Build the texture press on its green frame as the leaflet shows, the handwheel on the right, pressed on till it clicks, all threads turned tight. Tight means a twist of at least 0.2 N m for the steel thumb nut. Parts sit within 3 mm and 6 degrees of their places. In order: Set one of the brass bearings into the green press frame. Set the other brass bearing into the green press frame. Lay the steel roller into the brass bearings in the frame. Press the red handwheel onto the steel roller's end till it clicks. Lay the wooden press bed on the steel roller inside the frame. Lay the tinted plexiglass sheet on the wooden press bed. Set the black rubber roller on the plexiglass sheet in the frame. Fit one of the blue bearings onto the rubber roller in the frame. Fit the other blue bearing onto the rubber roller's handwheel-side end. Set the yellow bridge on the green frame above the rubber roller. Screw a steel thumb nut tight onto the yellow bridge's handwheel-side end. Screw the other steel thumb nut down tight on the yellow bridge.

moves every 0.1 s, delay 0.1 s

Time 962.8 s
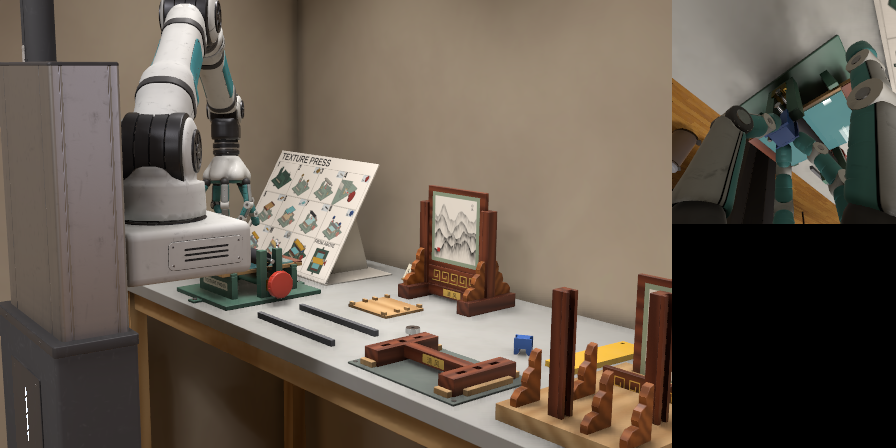C510 R442589763502599486560488421022t500481646i592470644m510515646r489515646l410471645e437481680

R501499495509499501500
R501500494511499501500
R501501495510500501500
R500502497506500501500
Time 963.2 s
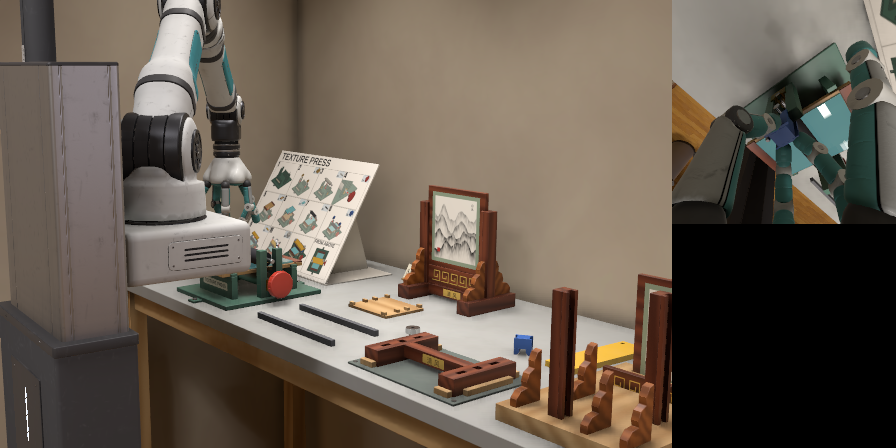C510 R442590761501600499561499421022t500481646i592470644m511515646r489515646l410471645e437475675

R499503498
R499502499501500500500
hold
R500499499
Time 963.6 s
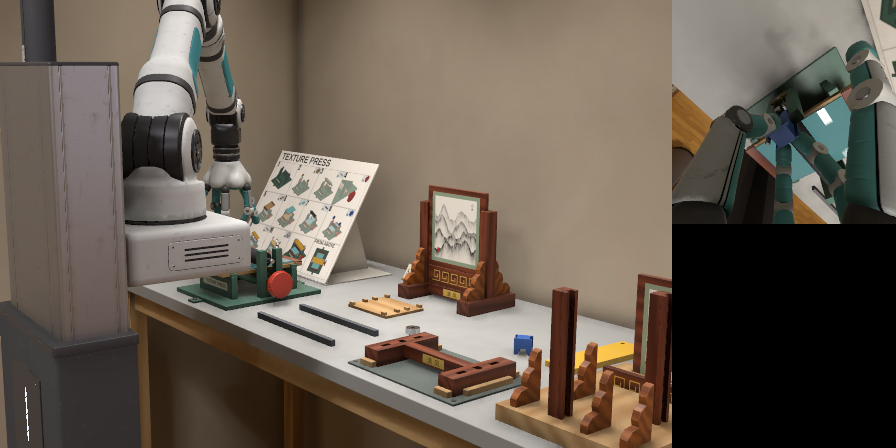C510 R442591761500600503561502421022t500481646i592470644m511515646r489515646l410471645e437473674

hold
R500500499
R500504499
R500508499
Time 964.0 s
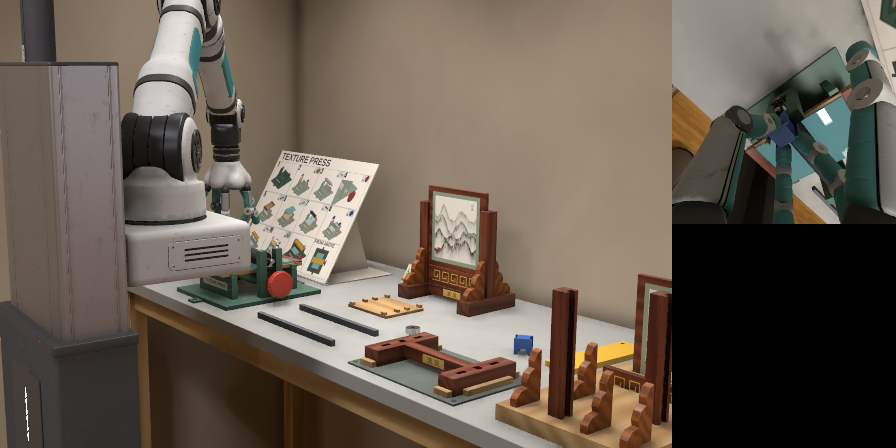C510 R442591761500600503561502421022t500481646i592470644m511515646r489515646l410471645e437473674

R500508499
R500507499
hold
hold
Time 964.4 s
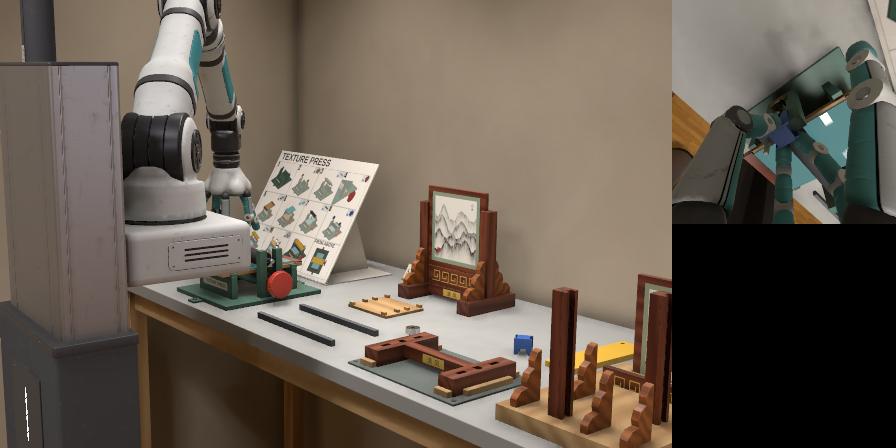C510 R442595761500600503561502421022t500481646i592470644m511515646r489515646l410471645e437475675

hold
Rt500507497m500494498r500496499
Rt500501500m499500500r500499500
Rt500499500m500501500r500501500
Rm501500500r499501500
Rt500499499m502500499
Rm502500499r499501499
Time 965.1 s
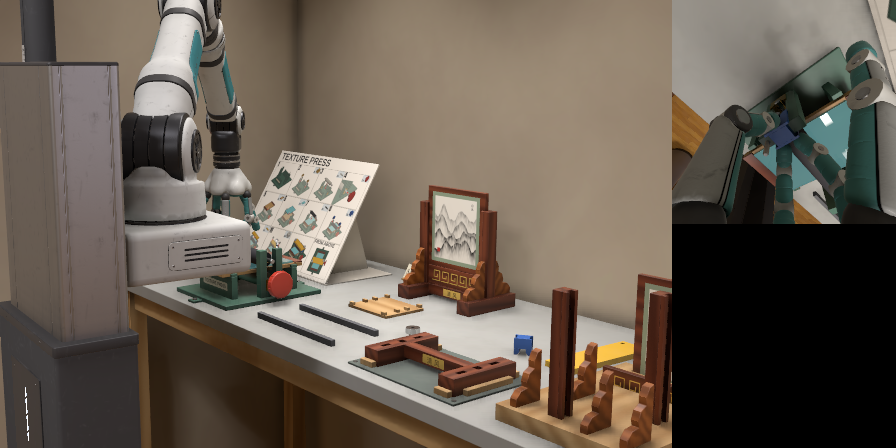C510 R442595762500600503561502421025t500479647i592470644m510517647r488517646l410471645e437475675

Rt500496499m504503499r497503499
Rm504504500
Rt500498500m502503500r498502500
Rt500499501i509497494m501502501r499501501l490497494
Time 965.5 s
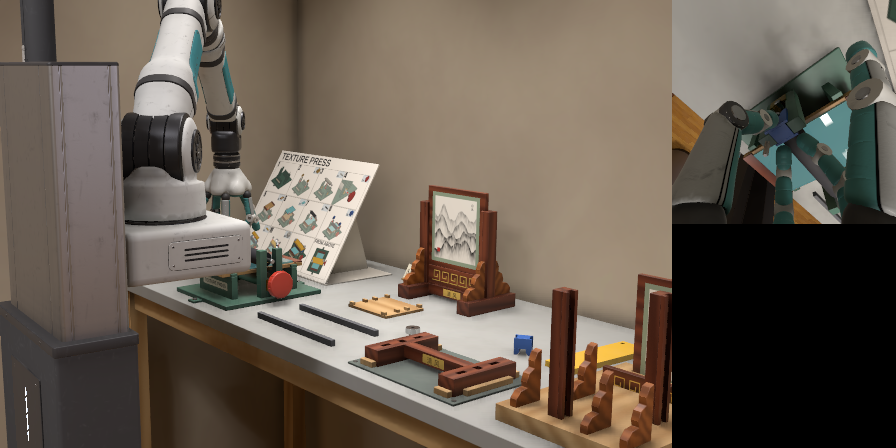C510 R442595762500600503561502421031t500476646i592470644m514519646r486519645l410471645e437475675

Rt500499501i515495490r500501501l485495491
Ri516495489r500501501l482494488
Rt500499500i512497491l487496490
Ri507498494l492497493
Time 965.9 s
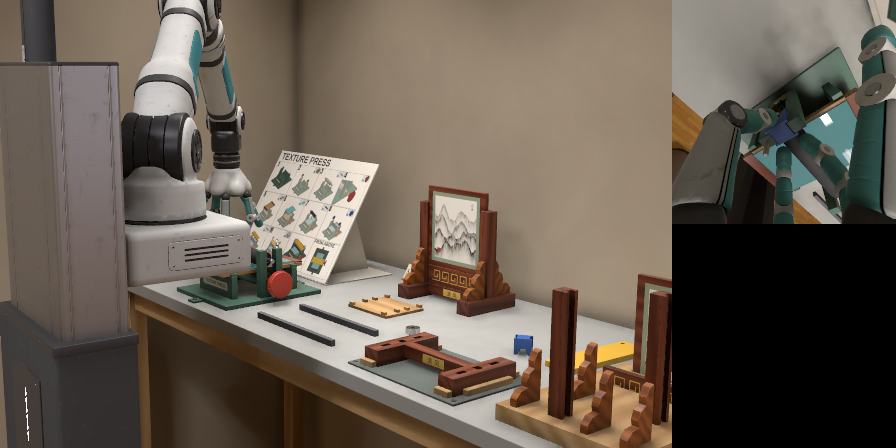C510 R442595762500600503561502421035t500475646i605466636m515521646r485520646l397466637e437475675

Rl495498496
Ri503499497
R500497498t500498500i503499497m501502500r499502500l498500499
R502486496500497500500i503499497
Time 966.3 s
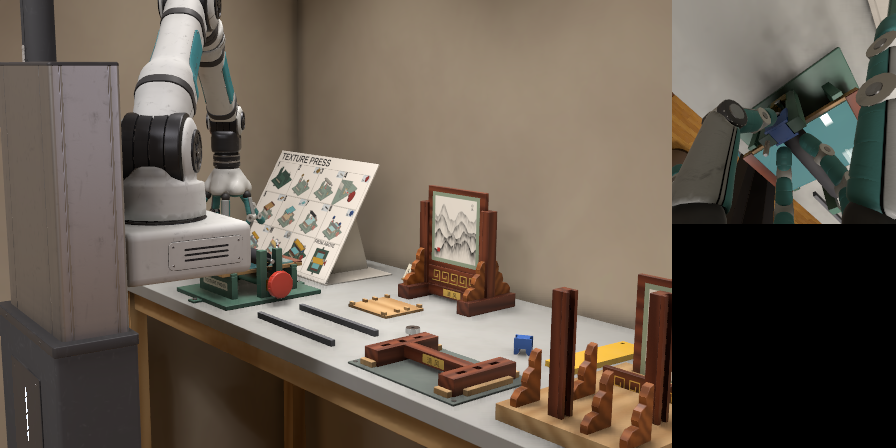C510 R442595762500600503561502421036t500474646i610464632m515521646r485521646l388463630e437475675

R507474492500493500500i503499497
R522471480500487500500m501501500r499501500
R536475468500482499500
R544481461500480499500
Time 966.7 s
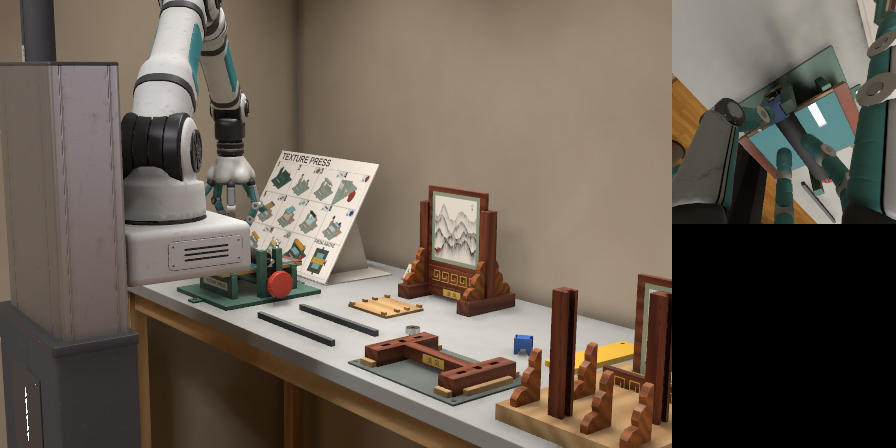C510 R446587758500600503569502428040t500472646i611464631m516523646r484522646l388464630e439469669

R546485459499480499500
R546488459499480500500l498499498
R546489459499480500500
R546490459499480499500
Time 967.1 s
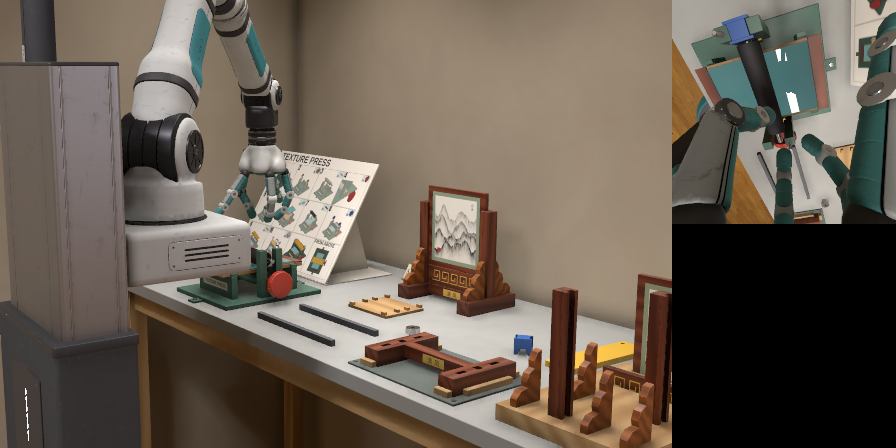C510 R466580741500600503587502451040t500472646i611464631m516523646r484523646l388464630e445460657

R546491459499480499500
R547492459499481499500
R547493459500481499500
R547494459500480499500l501500500
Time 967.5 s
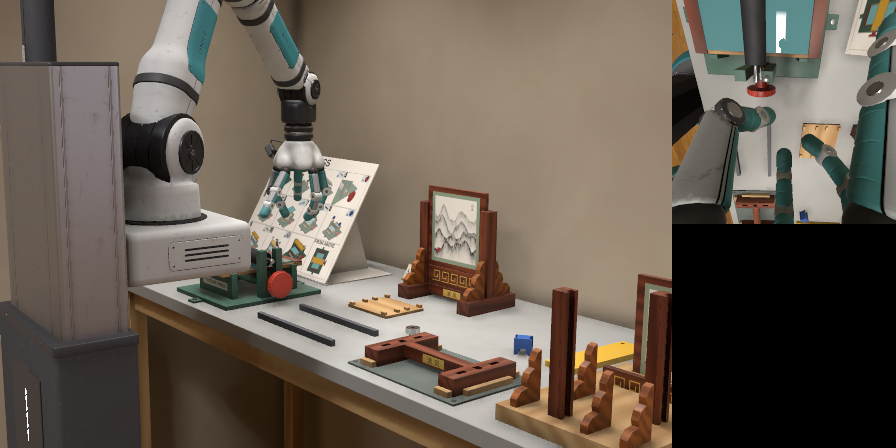C510 R486577723500600502598501479040t500472646i611464631m516523647r484523646l387463629e451456646

R546495459499480499500
R546497458499481499500
R547498459499481499500
R547500459499480499500l499500500
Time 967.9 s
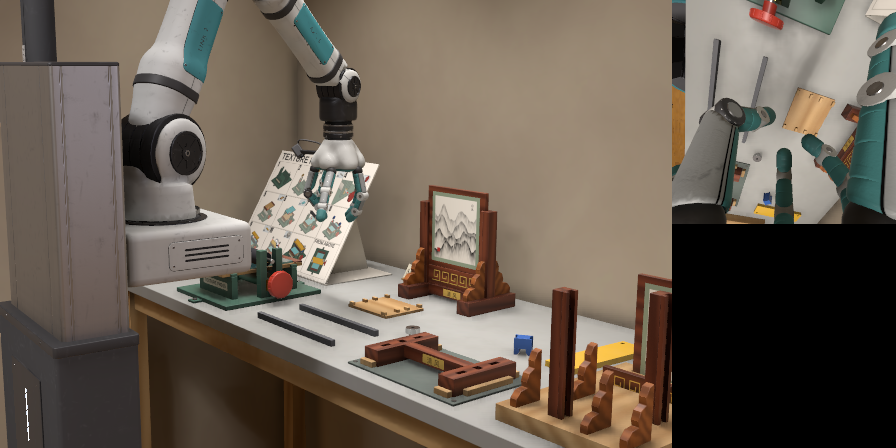C510 R506575706500600502600500507040t500472646i611464631m516523647r484523646l388463629e455454638

R547502459499480499500l500500501
R547505459500481499500l500500501
R546507459500480499500
R546511459499480499500
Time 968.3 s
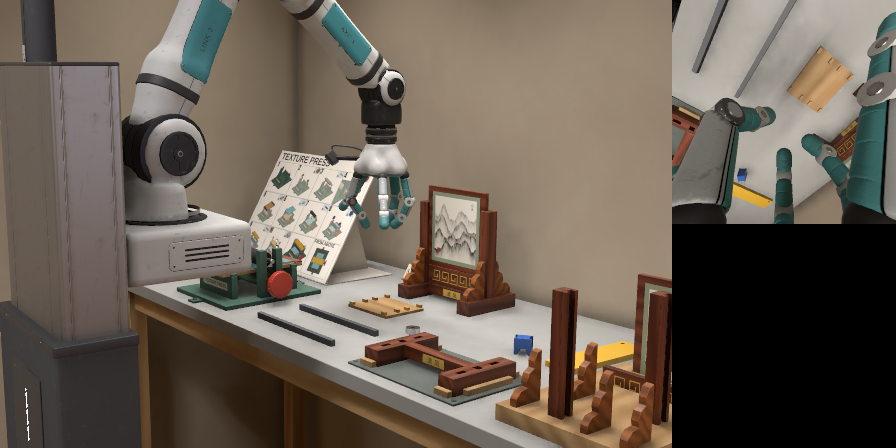C510 R526576688500600502593500536040t500472646i611464631m516523647r484523646l387463629e462454634

R545515460499480499500l499500499
R545518461499480499500
R544520461499480499500
R543523462500481499500
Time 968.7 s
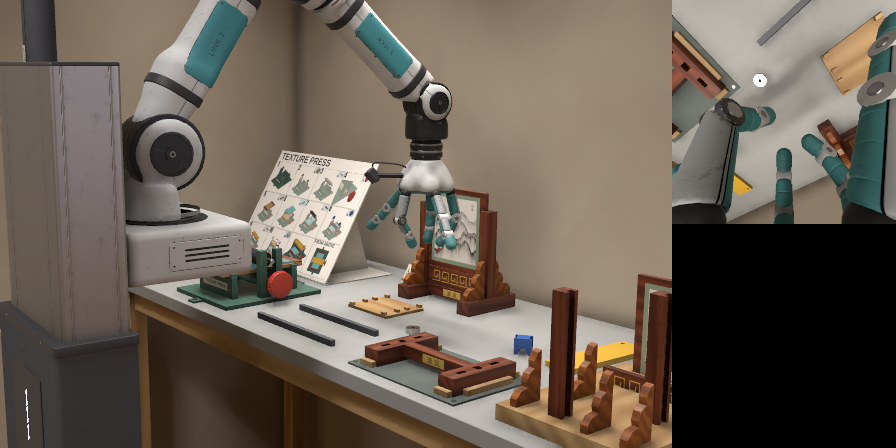C510 R548584669500600501576500565040t500472646i611464631m516523647r484523646l389464631e477461631

R542524462500481499500
R542525462499481499500
R542525463499480499500
R542525464500481499500
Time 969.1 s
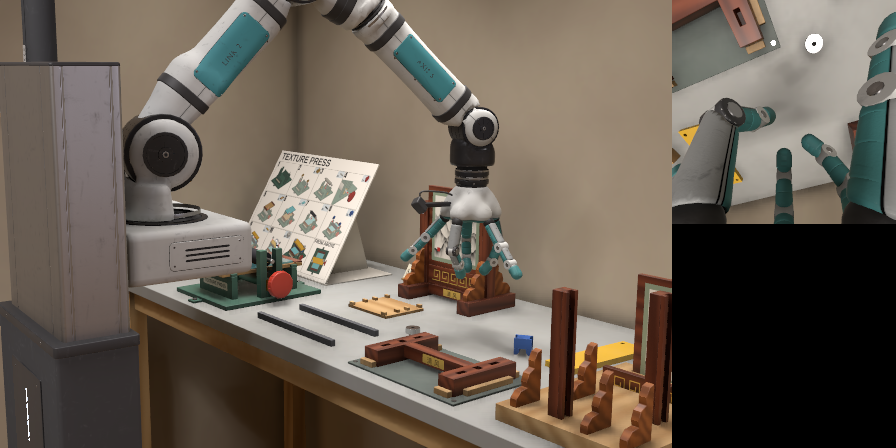C510 R564593654500600501558500582040t500472646i611464631m516523647r484523646l389464631e488467628

R540523466500482499500
R531518472499485499500
R521512481499490499500
R510505491500495499500
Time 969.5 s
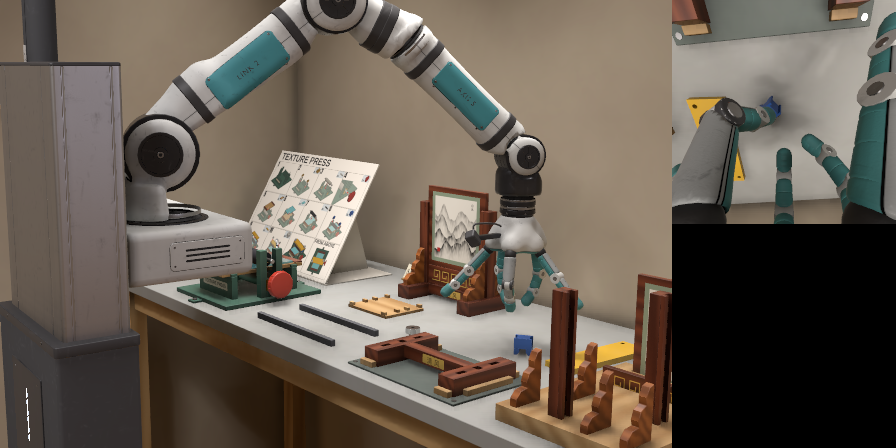C510 R580603640499600500535500594040t500472646i611464631m516523646r484523646l389464631e501479624

R503501497
hold
hold
hold
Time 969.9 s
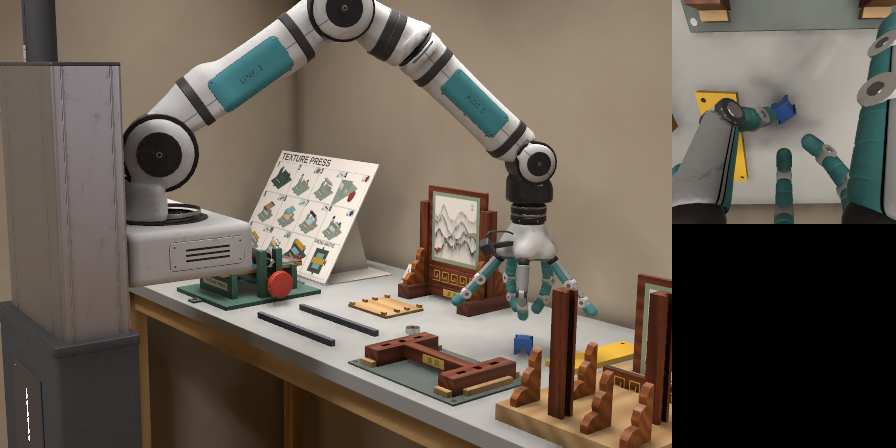C510 R583605637500600500530500595040t500472646i611464631m516523647r484523646l389464631e503481622

hold
R499499501
hold
hold
hold
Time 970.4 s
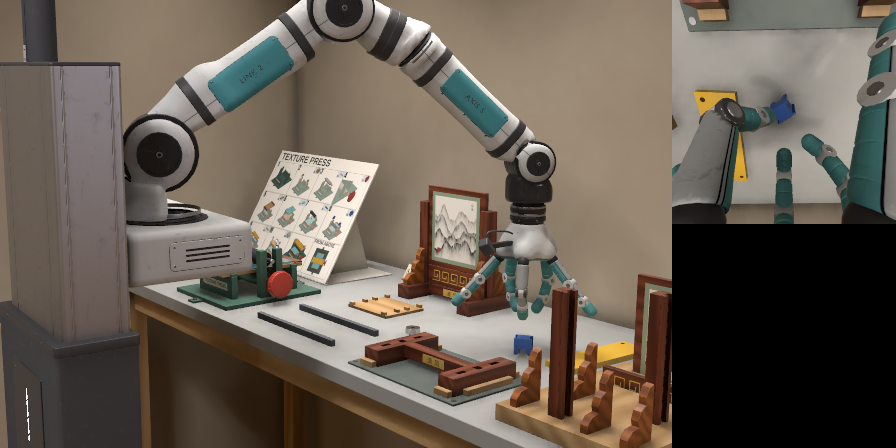C510 R583605638500600500530500595040t500472646i611464631m516523647r484523646l389464631e503481623

R499509499
R499519498
R499524498
R499521499
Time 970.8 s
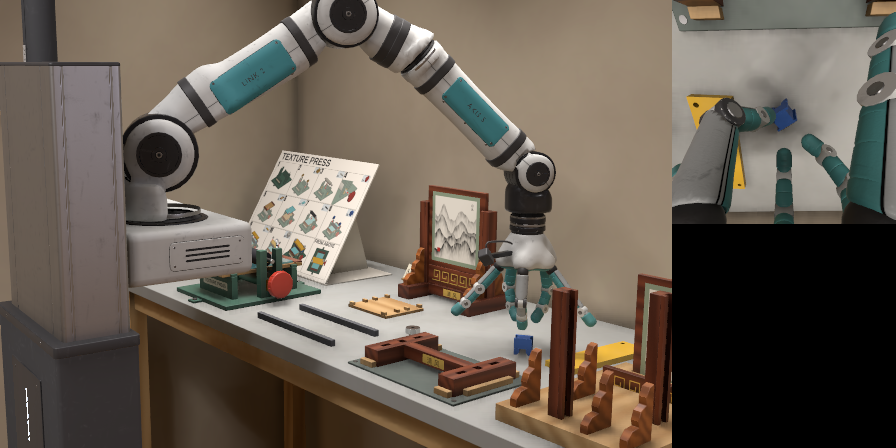C510 R583610638500600500530500595040t500472646i611464631m516523647r484523646l389464631e504483623

R499516500
R499510500
R499504500
R499501499
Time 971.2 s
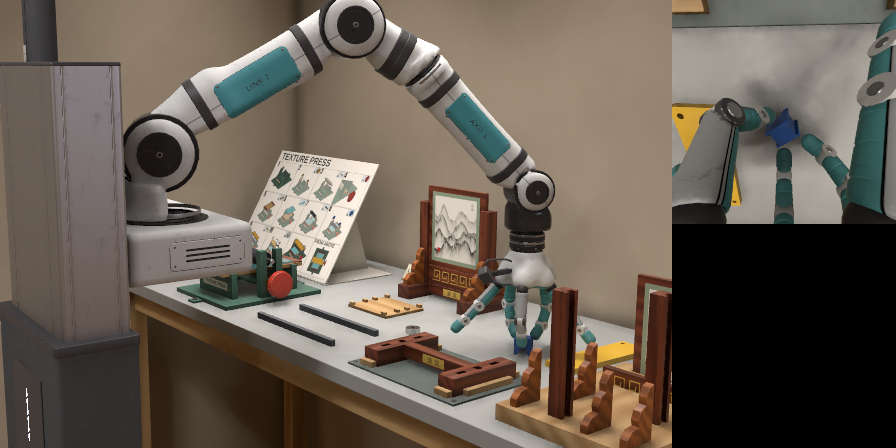C510 R583617638500600500530500595040t500472646i611464631m516523646r484523646l389464631e507487623

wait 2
Rt500501500m499499500r501499500
Rt500505500m497496500r503496500
hold
Rt500505500m497496500r503496500
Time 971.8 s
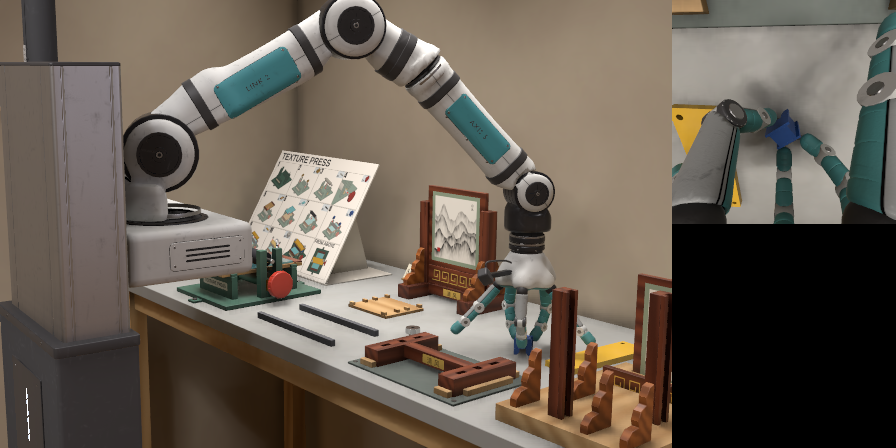C510 R583617637500600500530500595033t500476646i611464631m514520647r486520647l389464631e507487623

Rt500505500m497496500r503496500
Rt500504500m497496500r503496500
Rt500505500m497496500r503496500
Rt500501500m500499500r500499500
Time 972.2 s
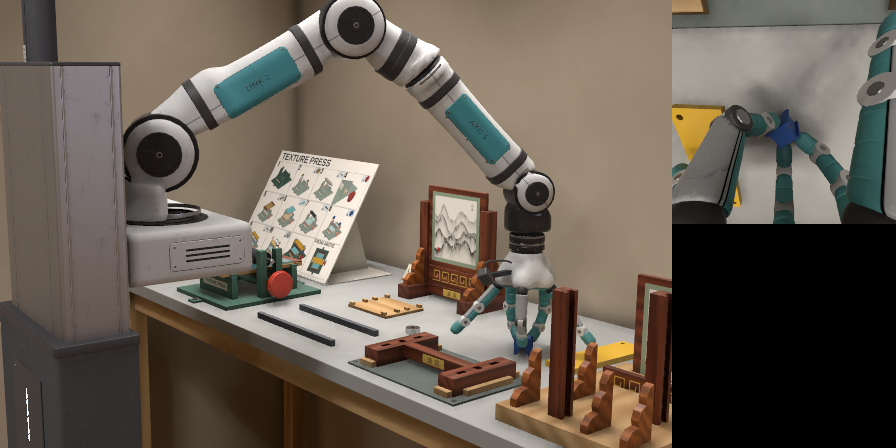C510 R583617637500600500530500595025t500480647i611464631m512517647r488517647l389464631e507487623

Rt500505497i501500499m498496497r502496497l499500499
Rt500510494i498501502m495492495r505492495l502501502
Rt500513493i494502505m494490494r507490494l505501504
Ri493502506r506491495l507502506
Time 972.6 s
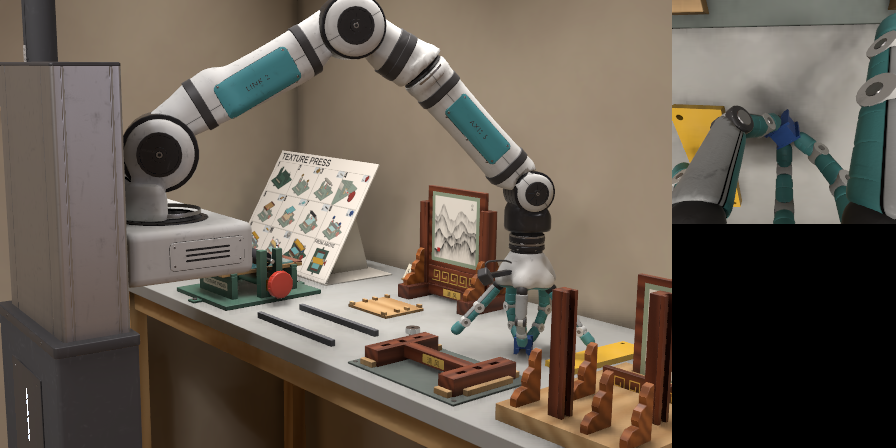C510 R583617637500600500530500595022t500481646i610465632m511516646r489516646l391465632e507487623

Ri493502505r505491495l507502505
Ri494502505r504491495l506502505
Ri495501503r503491495l505502503
R499498500i495502503m496491495l505502503
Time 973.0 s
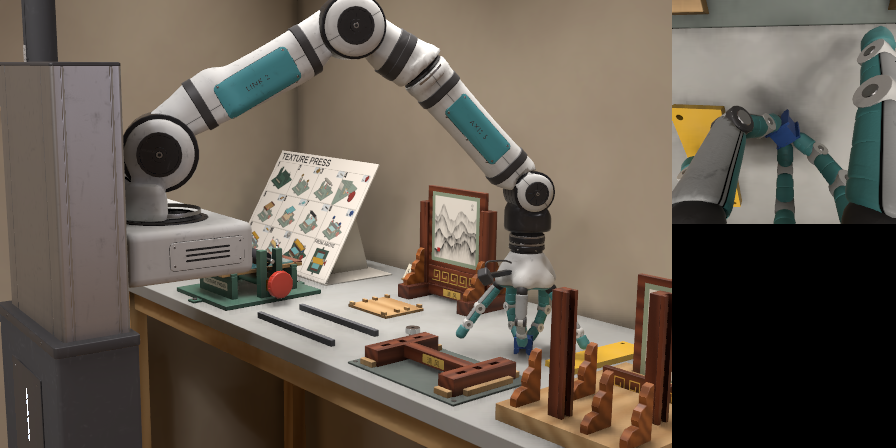C510 R583617637500600500530500595021t500481646i602467639m510516646r490516646l398467639e507487623

R499494500
R499489500t500513493i495502503r503491496l505502503
R500484500i495501503l506502503
R500479500
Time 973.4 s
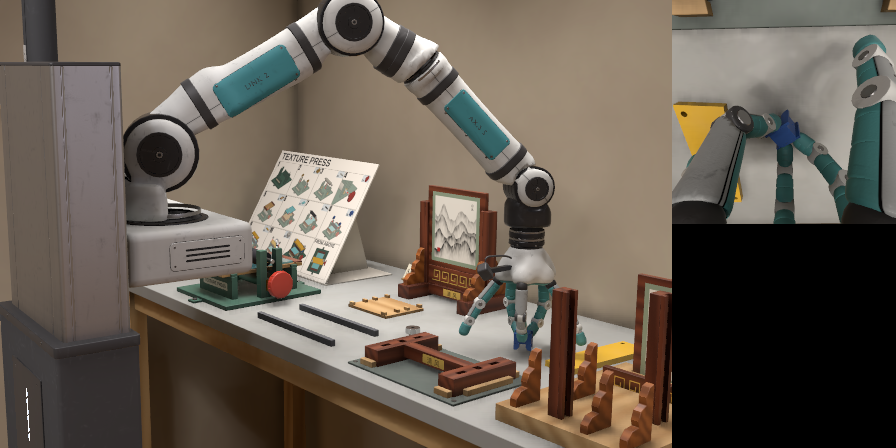C510 R583614637500600500530500595021t500481646i596469642m510515646r490515646l404469642e506486623

R499478499i497501501m497490495l504501502
R499480499r502490495l504501502
R499488499i498501501
R499495500i497501501m497490496
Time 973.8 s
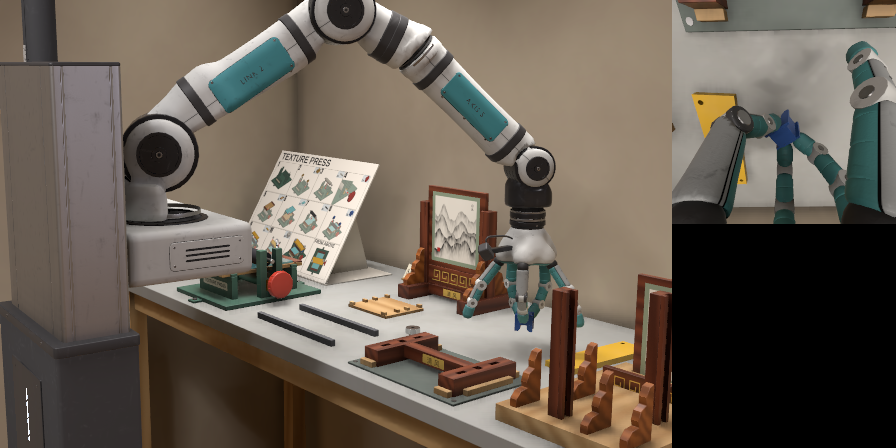C510 R583606637500600500530500595021t500481646i592470644m510515646r490515646l410471645e503482623

hold
hold
R488497508500497500500
R475494518501494500500
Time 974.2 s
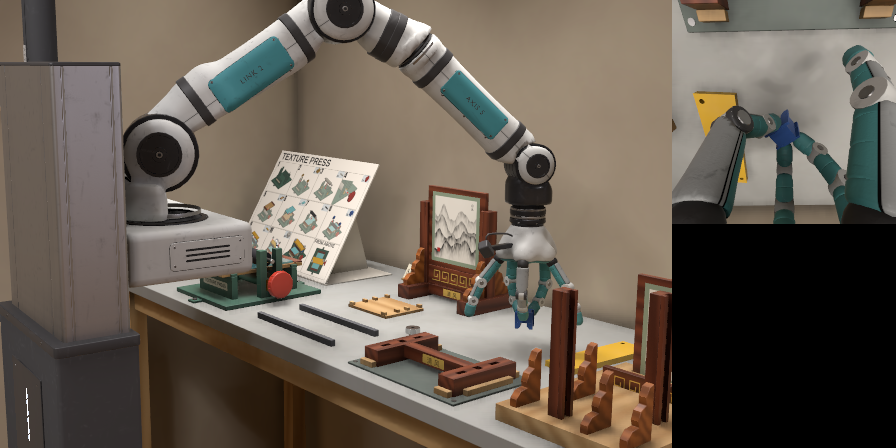C510 R583605638500600500530500595021t500481646i589471645m510515646r490515646l411471645e503481623

R462491528501491500500
R454490533501489500500m498490495r502490496
R450490536502489500500
R450490537502488500500
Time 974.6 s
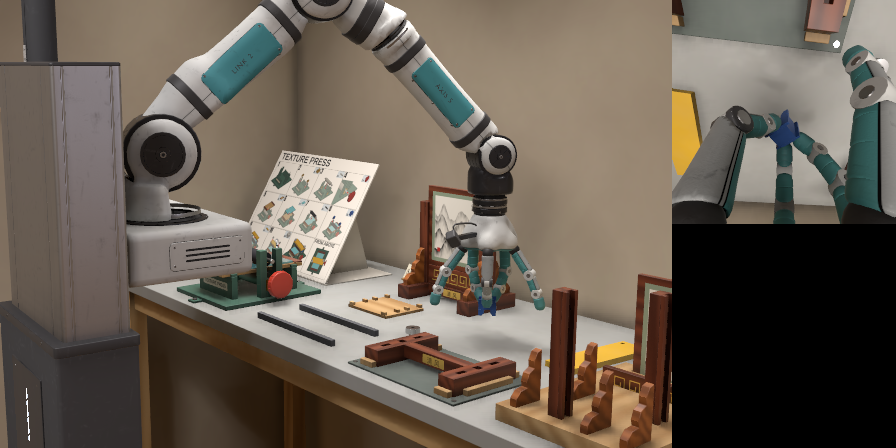C510 R564602653500600502514498599021t500481646i589471645m510515646r490515646l411471645e491470628

R450490537502488500500
R450490537502488501500
R450489536502489501500
R451489536502489500500m499489495r501490495
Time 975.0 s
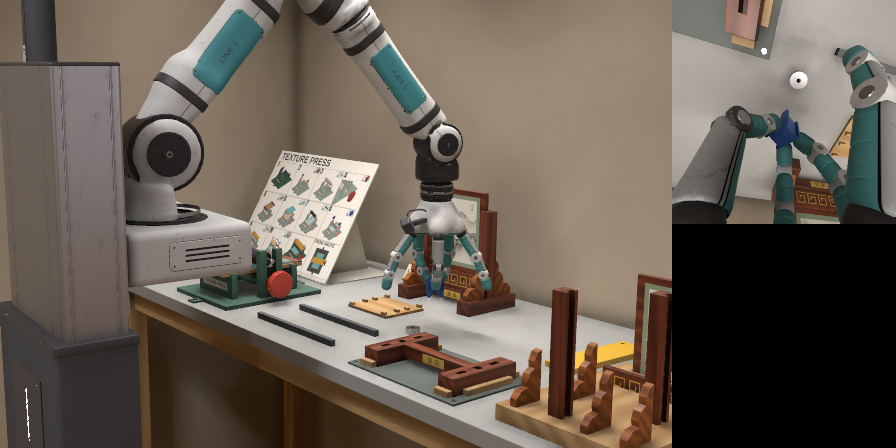C510 R545598667500600504499496600021t500481646i589471645m510515646r490515646l411471645e482464632

R450490536502488500500
R450490536502488500500
R451490536502488500500
R451490536502489500500
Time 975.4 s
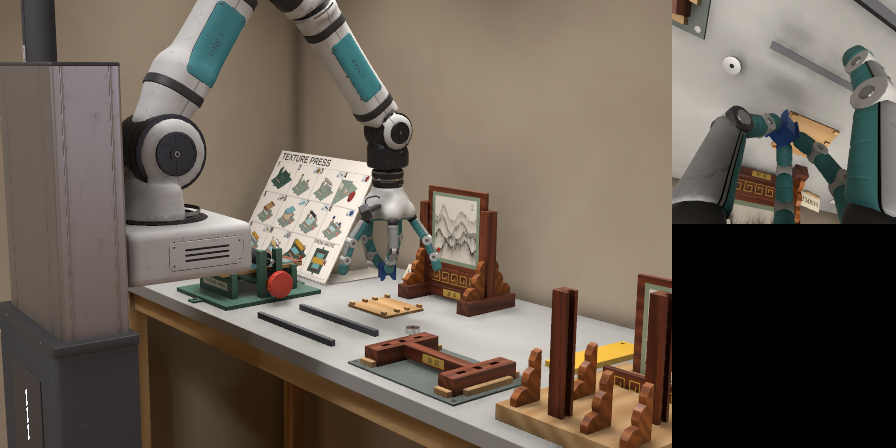C510 R524594684500600506481494598021t500481646i589471645m510515646r490515646l411471645e469458636

R450490536502489500500
R451489536502488500500
R451489536502488500500m499489495r500490496
R451489536503488499500
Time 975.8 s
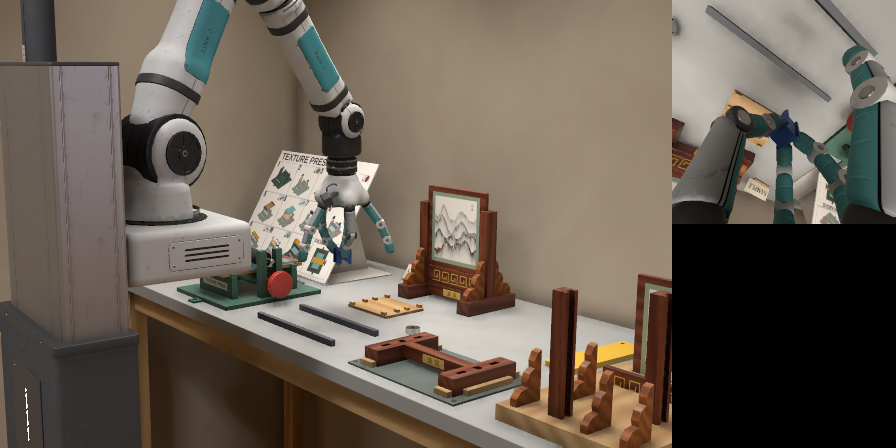C510 R503590700500600508465492593021t500481646i589471645m510515646r490515646l411471645e459455639

R450490536503489499500
R451489536502489500500
R452489536502488500500
R455490534502489500500
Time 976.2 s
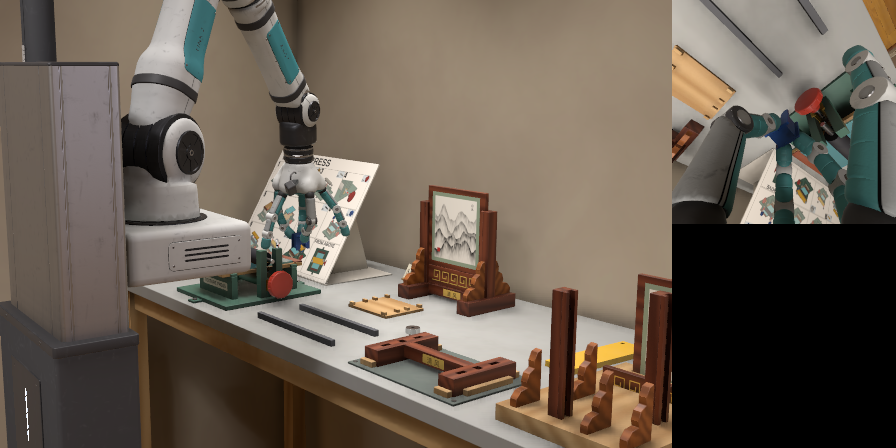C510 R481586716500599511449491586021t500481646i589471645m510515646r489515646l411471645e450454642

R463492526502491500500
R474494519502494500500
R487497509501497500500
Rt500514492m500489495r499490496
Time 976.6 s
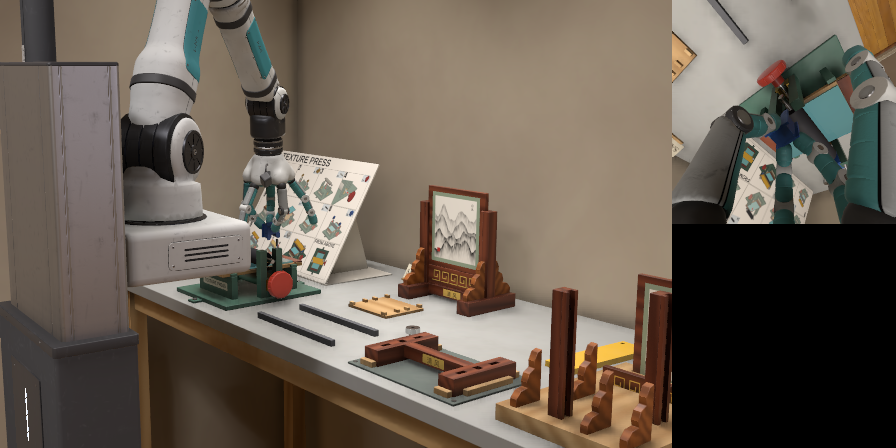C510 R467583727500599513439490579021t500481646i589471645m510515646r489515646l411471645e445454645

hold
hold
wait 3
R501499498
Rm501490496r499491497
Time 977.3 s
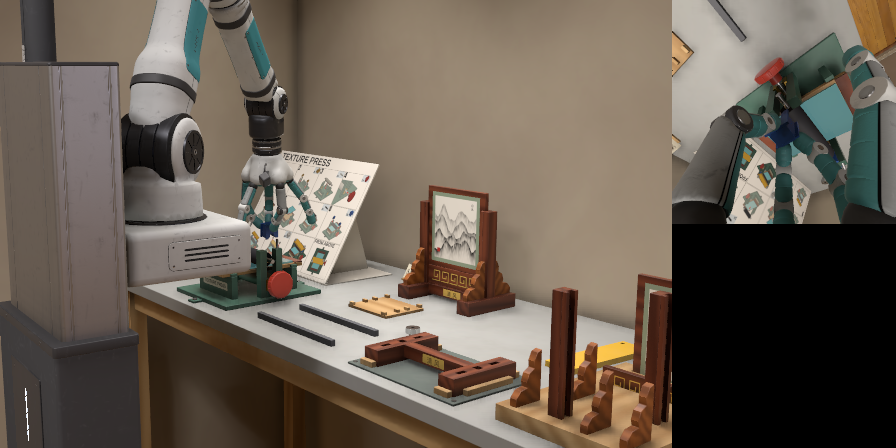C510 R467583727500599513439490579021t500481646i589471645m510515646r489514646l411471645e445454645

hold
hold
R500504498500500499500
R500509498
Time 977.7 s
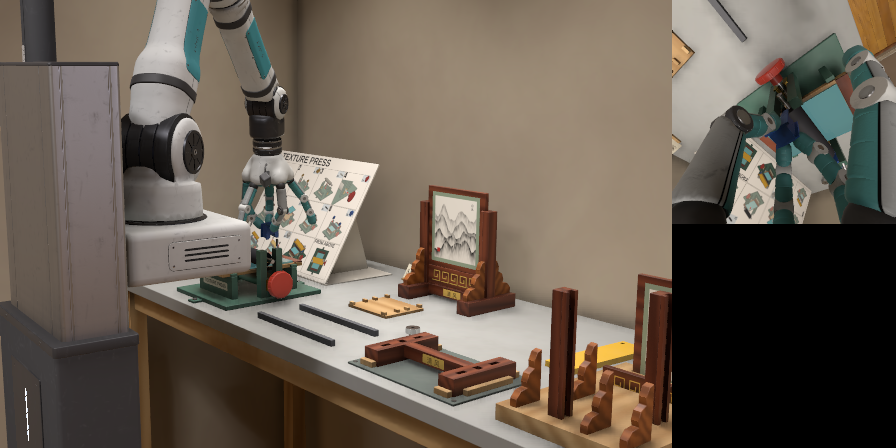C510 R467583727500599513439490579021t500481646i589471645m511515646r489515646l411471645e445454645

R500510498
R500508498
R500506499
R500504499
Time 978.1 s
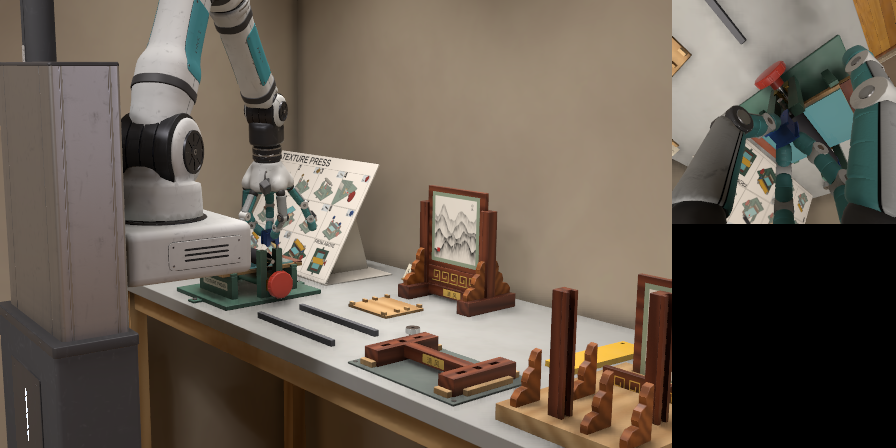C510 R467587727500599513439490579021t500481646i589471645m511515646r489515646l411471645e445455648

R499503499
R499502498
R498501498
R498500499499500499500
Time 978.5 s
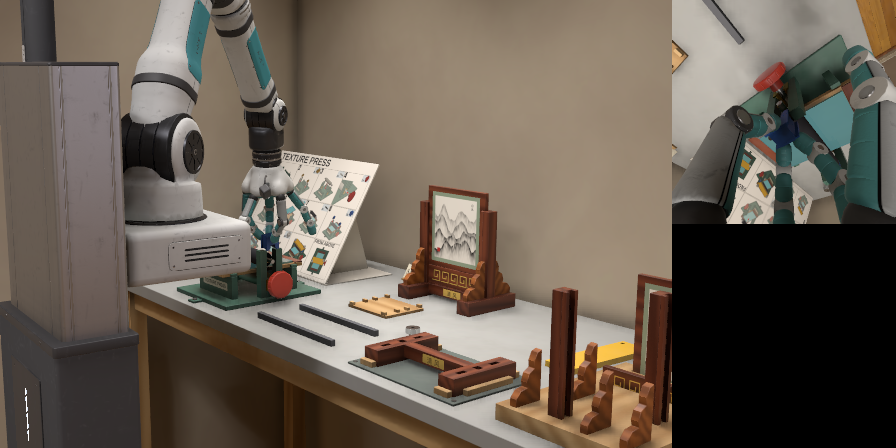C510 R467589727500599513439490579021t500481646i589471645m511515646r489515646l411471645e446456649

R498499501495499499500
R499499502492499499500
R499500503490500499500
R499502502490500499500
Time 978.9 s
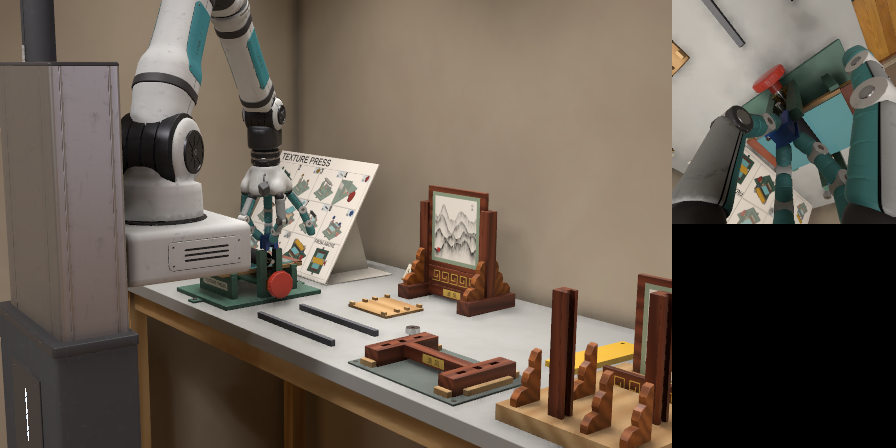C510 R467589728501600506438496579021t500481646i589471645m511515646r489515646l411471645e446457651

R500503501493500499500t500515492m502489497
R501503499
R500502499
R500500498
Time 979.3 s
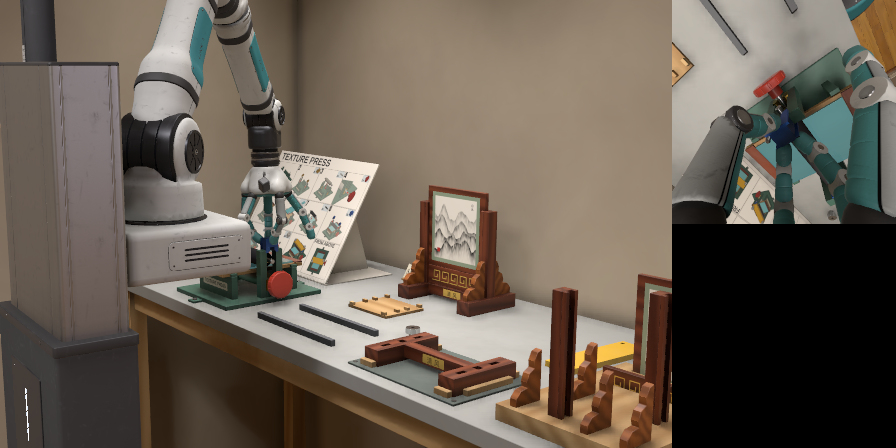C510 R467591728503600496439505579021t500481646i589471645m511515646r489515646l411471645e446461657

hold
hold
R500504499
R500508499
